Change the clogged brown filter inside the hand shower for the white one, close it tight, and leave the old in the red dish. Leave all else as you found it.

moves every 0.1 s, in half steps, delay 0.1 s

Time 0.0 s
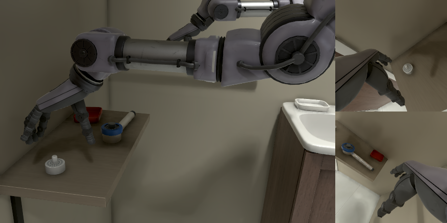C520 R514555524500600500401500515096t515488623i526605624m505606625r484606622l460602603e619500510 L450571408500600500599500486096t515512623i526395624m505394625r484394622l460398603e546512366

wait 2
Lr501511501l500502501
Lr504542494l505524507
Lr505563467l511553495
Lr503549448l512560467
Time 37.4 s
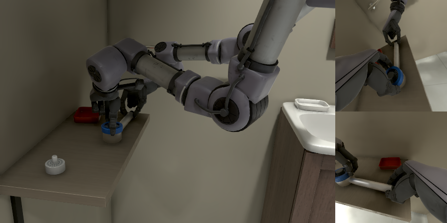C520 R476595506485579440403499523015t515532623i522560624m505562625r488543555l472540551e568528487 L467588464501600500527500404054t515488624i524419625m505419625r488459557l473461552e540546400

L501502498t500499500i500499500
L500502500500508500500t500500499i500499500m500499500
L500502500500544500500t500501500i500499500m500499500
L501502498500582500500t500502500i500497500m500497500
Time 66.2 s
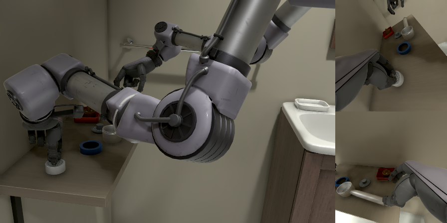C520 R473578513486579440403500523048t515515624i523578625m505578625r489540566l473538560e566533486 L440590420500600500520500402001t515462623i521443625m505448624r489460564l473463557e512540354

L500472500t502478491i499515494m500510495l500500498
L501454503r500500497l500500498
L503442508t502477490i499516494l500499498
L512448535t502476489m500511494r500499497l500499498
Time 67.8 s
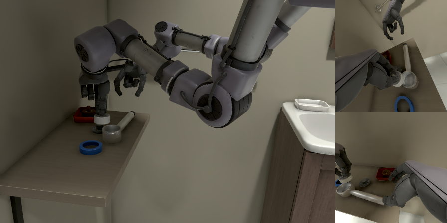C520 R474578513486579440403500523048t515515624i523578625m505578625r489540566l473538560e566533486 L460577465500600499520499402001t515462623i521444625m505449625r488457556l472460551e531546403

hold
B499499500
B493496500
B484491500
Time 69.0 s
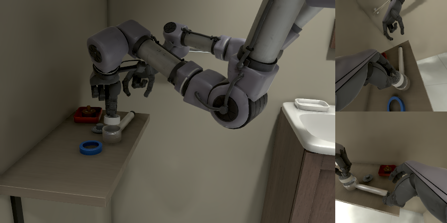C520 R481578512486579440403500523048t515515624i523578625m505578625r489540566l473538560e573533485 L467577464500600499520499402000t515461623i521443626m505452623r488457556l472460551e538546402

hold
hold
L497510501t503471486i498523489m500507496
L496520500
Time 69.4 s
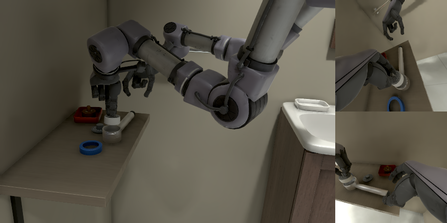C520 R481578512486579440403500523048t515515624i523578625m505578625r489540566l473538560e573533485 L467577464500600499520499402000t515461623i521443626m505452623r488457556l472460551e538546402

L497522501
L499520502
L500518500
L500516500
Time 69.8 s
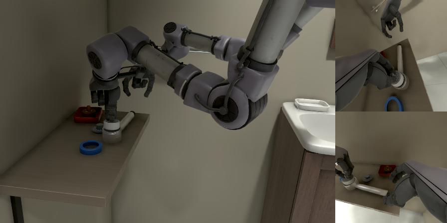C520 R481578512486579440403500523048t515515624i523578625m505578625r489540566l473538560e573533485 L467582464500600499520499402000t515461623i521443626m505452623r488457556l472460551e538546402

L500516500
L500516500
L500514500t503472486i498523488m500506497
L500516500
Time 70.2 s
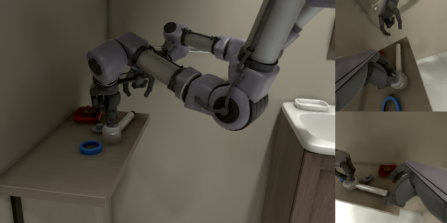C520 R481578512486579440403500523048t515515624i523578625m505578625r489540566l473538560e573533485 L467585464500600499520499402000t515461623i521443626m505452623r488457556l472460551e538546401

L500516500
L500514500
L500508500
hold
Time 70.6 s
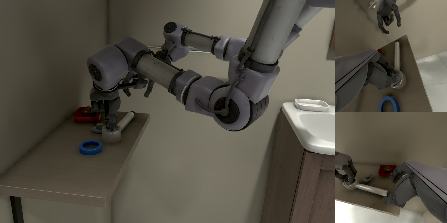C520 R481578512486579440403500523048t515515624i523578625m505578625r489540566l473538560e573533485 L467588464500600500520500402000t515461623i521443625m505452624r488457556l472460551e538546401

hold
hold
hold
R492504486496500500500 Lt502478491i499518492m500504498
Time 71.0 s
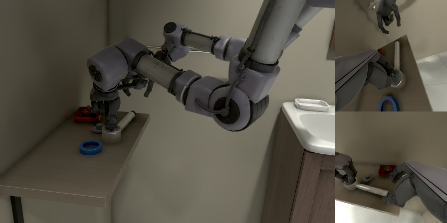C520 R481578512486579440403500523048t515515624i523578625m505578625r489540566l473538560e573533485 L467588464500600500520500402000t515461623i521443625m505452624r488457556l472460551e538546401

R485510473489502502500 Lt501492498i499506498m500501500
R479520460483502504500 Lt500501500i500499500m500499500
R480530458483502504500
R485532473 Lm500499500
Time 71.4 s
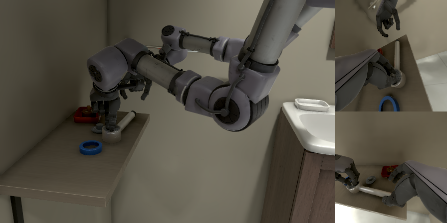C520 R478580507485574435403500523048t515515624i523578625m505578625r489540566l473538560e572532484 L467588464500600500520500402001t515463624i521442626m505451624r488457556l472460551e538546400

R494530489497500501500 Lt500500499i500499500m500498500
R500518500 Lt500502499i500497500m500496500
R502508501 Lt500506500i501494500m500489501r500501503l500501502
R500502500 Lt500506501i501494500m500484502r500501505l501502505
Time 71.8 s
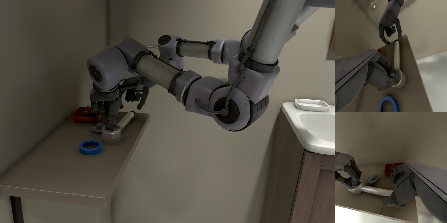C520 R476586503484571431403500523048t515515624i523578625m505578625r489540566l473538560e570531485 L467588464500600500520500402004t515464623i522440625m505450623r488457556l472460551e538546400

L500498500i500495500m500484502r500501505l501502506
L500482500t500504502m500494501r500501505l500501505
L497464503t499508502i501494500m500494501r500501505l500500504
L481458521t500510501i501494500m500494500r500501504
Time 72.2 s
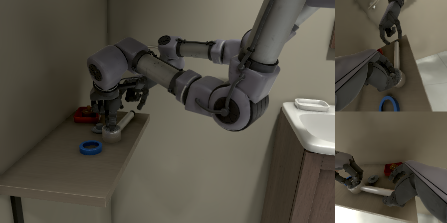C520 R476586503484571432403500523048t515515624i523578625m505578625r489540566l473538560e570531485 L467587464500600499520499402018t515468624i522434625m505435625r488458562l473462557e538546401

L465468542t500509500i501493500m500493500
L448484563t500505500i500496500m500496500r500501501
L444502566i500499500
L463520546502500501500
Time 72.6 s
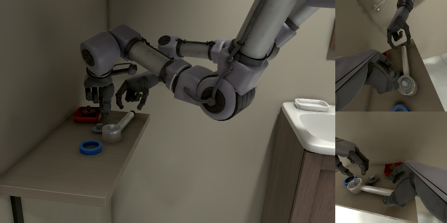C520 R476586503483571432403500524048t515515624i523578625m505578625r489540566l473538560e570531485 L460581472500600499520499402036t515478625i523427625m505428625r489460566l473462559e531542408

L486532518
L499528502
L500514500
hold
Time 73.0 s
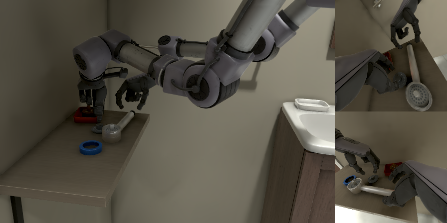C520 R476586503484571432403500523048t515515624i523578625m505578625r489540566l473538560e570531485 L455586478500600500520500402036t515479625i523427625m505428625r489460566l473462559e526539412

L500500500
hold
hold
hold
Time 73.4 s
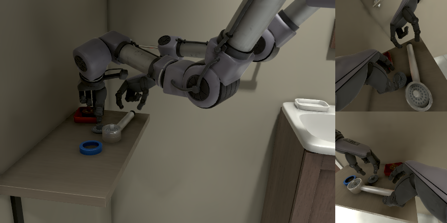C520 R476586503484571432403500523048t515515624i523578625m505578625r489540566l473538560e570531485 L455586478500600500520500402036t515479625i523427625m505428625r489460566l473462559e526539412

R499514502 L503516499
R499528502t500501500i500498500m500498500 L504534500
R499532502500498500500i500499500m500499500 L503538499
R499530502t501510499i500496500m500495499r500500499l500500499 L500530500t500497500i500501500m500501500
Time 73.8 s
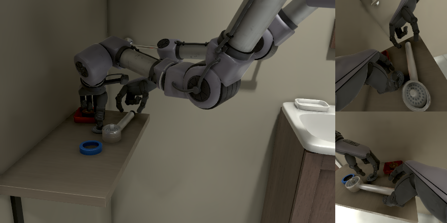C520 R476590503484571431403500523047t515516624i523577625m505577625r489540566l473538560e569530487 L456591478500600500520500402036t515479625i523427625m505428625r489460566l473462559e526539411

R499526504t500501500i500499500m500499500r500500501l500499500 L498516499t500493500i500505500m500505500
R499522502500500500500t500502500i500496500m500496500l500499500 Lt500490500i499508500m500508500
R500512500t500503500i500495500m500496500r500500501 Lt500489500i499510500m500510500
Rt500504500m500496500l500501500 Lt500500499i499511500m500511500
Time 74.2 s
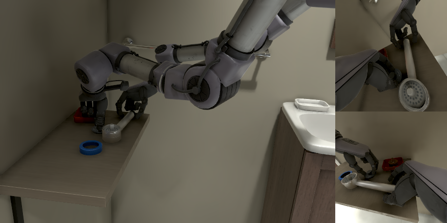C520 R475595504484571431403500522039t515520624i523574625m505573625r489540567l473537560e566526491 L456594478500600500520500402022t515471625i522433625m505434625r489460566l473462559e526539411

Rt500504500i500495500m500496500 Lt501493497i500502499m500501499
Rt500504500i500495500 Lt503477492i500505497m500505496r500499498l500500498
Rt500504500i500495500m500496500 Lt504465486i499514494m500513493r500500497
Rt500504500i500495500m500496500 Lt503469487i498519493m500517492r500500497l500500497
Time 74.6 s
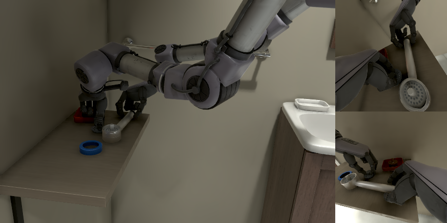C520 R475595504484571431403499522029t515525624i522567625m505571625r489540567l473538559e566525491 L456594478500600500520500402013t516465623i522436625m505437624r489460565l473462558e526539411

Rt500504500i500495500m500495500 Lt503472488m500518492r500500497
R505506498499500497500t500504500i500495500 Lr500500497l500500498
Rt500504500i500495500m500495500 Lt504470487r500500497l500500498
Rt500499500i500499500m500495500 Lt504470486i499516494r500499497l500500498
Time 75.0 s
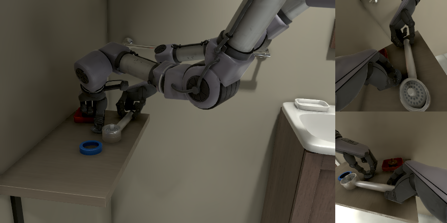C520 R475594504484571431403499523021t515529624i522562626m505568625r489540567l473538559e566525491 L456594478500600500520500402011t514465624i522439625m505439625r489460561l473462555e526539411

Rm500495500
Rm500495500 Lr500499497l500499498
Rm500495500
Rm500495500
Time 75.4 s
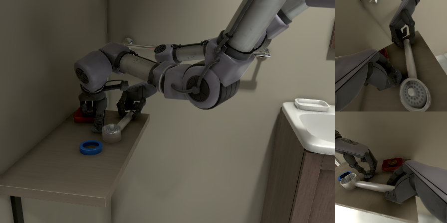C520 R475594504484571431403499523021t515528624i522562626m505565626r489540567l473538559e566525491 L455594478500600500520500402011t514465624i522439625m505438625r488459557l473462553e526539411

Rm500494500 Lt505470486r500499499l500499499
hold
Rt500508498i500496499m500496498r500500499
Rt502522493i499490496m500491495r500500497l500500498
Rt503533487i499484494m500485492
Rt504533486i499483494m500483492r500500497l500500497 L504500500
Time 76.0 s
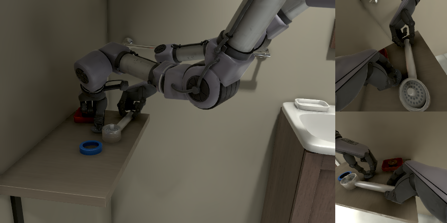C520 R475594504484571431403499523016t515530624i522560625m505562625r489540565l473538559e566525491 L456594478500600500520500402011t514465624i522439625m505438625r488458556l472460552e526539411

Rr500500497
Ri499483493r500500497l500500498
Rr500500497l500500498 L500502500
Rr500500497l500500498
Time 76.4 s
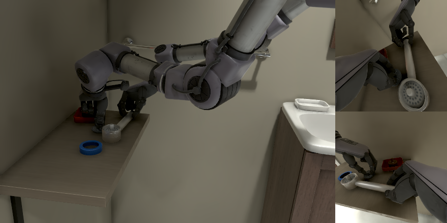C520 R475594504484571431403500523014t516531624i522559625m505562625r489540561l473538556e566525492 L456593478500600500520500402011t514465624i522439625m505438625r488458556l472460552e526540411

L501498498
Rt503532486r500501497l500501498 L501490498
L503480499
L502468501
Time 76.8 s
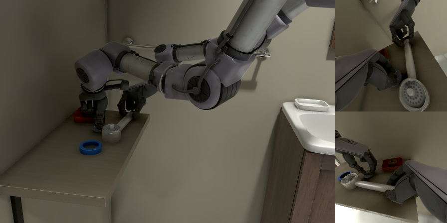C520 R475594504484571431403500522014t516531624i522559625m505562625r488540558l473538554e566525492 L456593478500600500520500402011t514465624i522439625m505438625r488458556l472460552e526540411

Rr500501499l500501498 L503454499
L504442495500502500500
L519452479501510498500
L537474459499520497500
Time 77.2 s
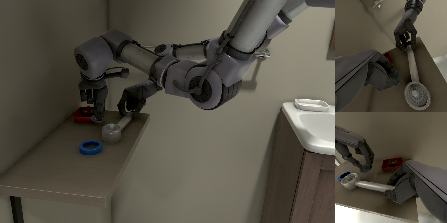C520 R475594504484570431403500522014t516531624i522559625m505562625r488542556l472540551e566525492 L456583477499600500519500402011t514465624i522439625m505438625r488458556l472460552e527540411

L545494449498522499500
L538502457500520500500
L524504471501514498500
L510502485
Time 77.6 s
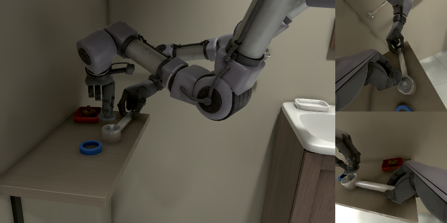C520 R475594504484570431403500522014t516531624i522559625m505562625r488542556l472540551e566525492 L464580469499600500506500400011t514465624i522439625m505438625r488458556l472460552e531543405

hold
hold
L502500501
hold
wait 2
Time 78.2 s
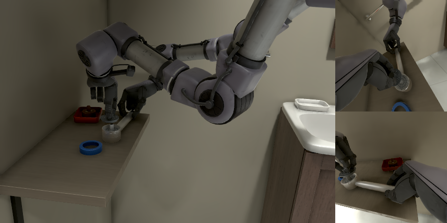C520 R475594504484571431403500522014t516531624i522559625m505562625r488542556l472540551e566525492 L465580467500600500503500400011t514465624i522439625m505438625r488458556l472460552e531544403

L506508490
L512514481
L511520483
L504522495
L500516500t506470486i499517493r500499500l500499499
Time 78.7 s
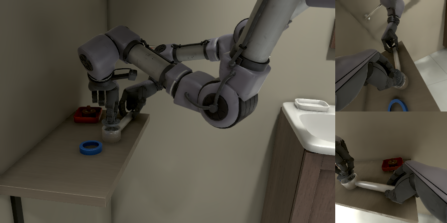C520 R475594504484571431403500523014t516531624i522559625m505562625r488542556l472540551e566525492 L467582464500600500503500400011t514465624i522439625m505438625r488458556l472460552e533545400

L498508499
hold
L501502496
L505502498
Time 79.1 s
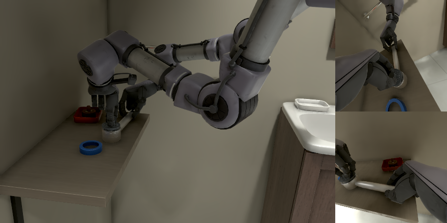C520 R475594504484571431403500522014t516531624i521559625m505562625r488542556l472540551e566525492 L466585464500600500503500400011t516465624i522439625m505439625r488457556l472459551e533545400

L507502498
L506502502
L503502503
L500502504
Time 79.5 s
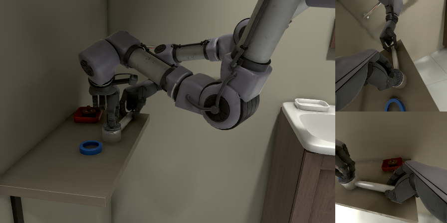C520 R475594504484571431403500522014t516531624i521559625m505562625r488542556l472540551e566525492 L467585464500600500503500400011t516465624i522439625m505439625r488457556l472459551e534545400

L497500503
L498500499
Rt502531486r500501500l500501500 L497500497
L500502496
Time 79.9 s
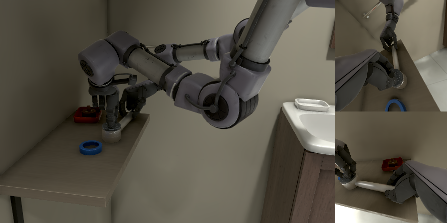C520 R475594504484571431403500522014t516531624i522559625m505562625r488542556l472540551e566525492 L466585465500600500503500400011t516465624i522439625m505439625r488457556l472459551e533545400

L504502495
L505506498t503470486
L504508501
L502508501
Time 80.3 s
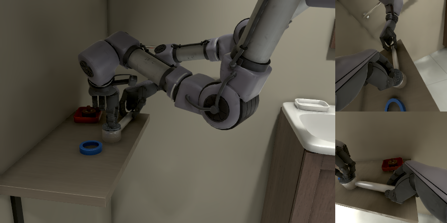C520 R475594504484570431403500523014t515531624i522559625m505562625r488543556l472541551e566525492 L467585464500600500503500400011t516465624i522439625m505439625r488457556l472459551e533545400

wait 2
Lt502477490i499513495m500512494
L500500500t500492498i500504499m500504499
Lt500501500i500499500m500499500
hold
Lt501500500m500499500
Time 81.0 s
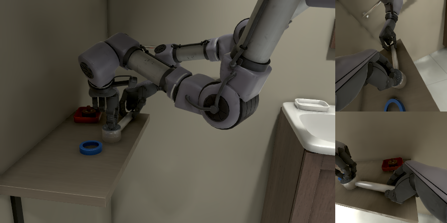C520 R475594504484570431403500523014t515531624i521559625m505562625r488543556l472541551e566525492 L467586464500600500503500400014t515467624i522438625m505438625r488457556l472459551e533545400

Lt501500500i500499500m500499500
Lt500502500i500497500m500497500
L503498499t500506500i500495500m500495500r500501503l500501502
L501482498t499507500i500495500m500495500r500503506l501502505
L497468492500498500500t499504500i500498500m500499500r500503507l501503505
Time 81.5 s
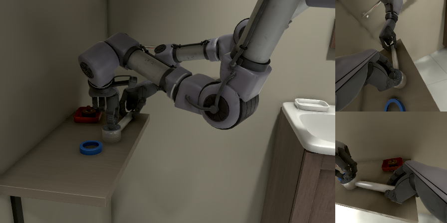C520 R475594504484570431403500523014t515531624i522559625m505562625r488543556l472541551e566525492 L467586464500600500503500400021t516470624i522434625m505434625r488457556l472460551e533545400

L482470468500490500500t499504500i500497500m500497500r500502506l500502505
L467482440500484500500t500506500i501494500m500494500r500500504l500501504
L457494423498478499500t500509500i501491500m500491500l500500503
L458502426500478500500t500511500i501489500m500489500
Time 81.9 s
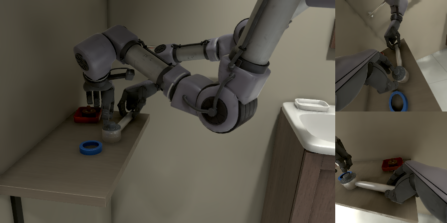C520 R475594504484570431403500523014t515531624i522559625m505562625r488543556l472541551e566525491 L463580458500600500509500400032t515476624i523429625m505429625r489460564l473463558e531546394

L472516451500486500500t500511500i501489500m500489500r500500501
L488526476500494500500t500512500i501489500m500489500
L498522495t500511500i501489500m500489500
L501510498t500508500i501493500m500493500
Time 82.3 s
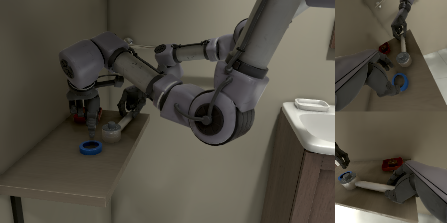C520 R475594504484570431403500523014t515531624i521559625m505562625r488543556l472541551e566525492 L456583447500600500520500402059t515490624i524415625m505416625r489460566l473463559e527547383

Li500498500
hold
hold
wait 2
L500516500
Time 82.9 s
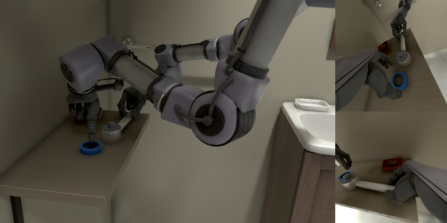C520 R475594504484570431403500523014t515531624i521559625m505562625r488543556l472541551e566525491 L456584447500600500520500402074t515498624i525409625m505409625r489460566l473463559e528547383

L497534501
L500542500
L500542500
L500536500
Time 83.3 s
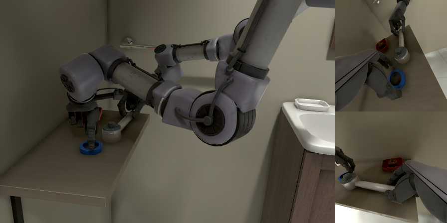C520 R475594504484571431403500523014t515531624i521559625m505562625r488543556l472541551e566525491 L456591447500600500520500402074t515498624i525409625m505409625r489460566l473463559e528547383

L500528500t500497500i500502500m500502500
L503514499t500493500i499506500m500505500
L503506499t500490500i499509500m500509500
Lt500489500i499510500m500510500
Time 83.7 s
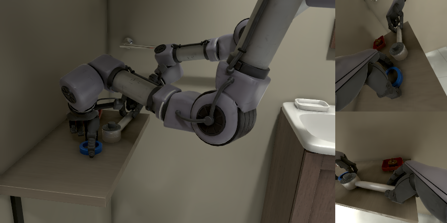C520 R475594504484570431403500523014t515531624i521559625m505562625r488543556l472541551e566525491 L456596447500600500520500402065t515493624i524413625m505412625r489460566l473463559e528547384

Lt500495500i499505500m500505500
Lt500501500i500501500m500501500
Lt501487499i500506500m500505499r500500499l500500499
Lt502473496i499512499m500512498r500500497l500500498
Lt503463491i499517497m500517496l500500497
